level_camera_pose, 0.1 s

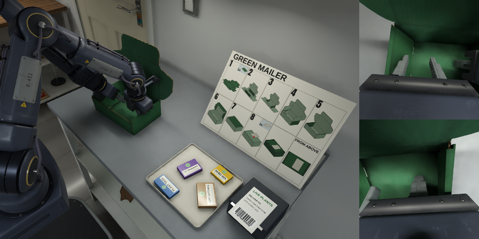R -153 696 773, -2 98 20, 75 15 -64, 0. L -249 656 843, 35 82 46, 77 3 -63, 50. Base. Camera 711, 0 68 73, 100 -1 0
R462674443498598520575515436000 L438664461535582546577503437050 B500500500

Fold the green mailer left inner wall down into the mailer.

R462678442499598519575514436001 L436667463533580550578507438010
